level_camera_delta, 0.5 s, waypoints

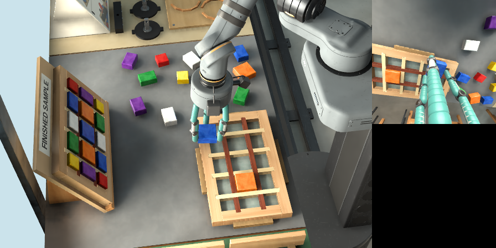R 26 1271 931, -6 100 -4, -89 -3 45, 59. Base. Camera 1351, -2 80 60, 100 2 0

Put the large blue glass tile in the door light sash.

R584505437498492500494 B500500500
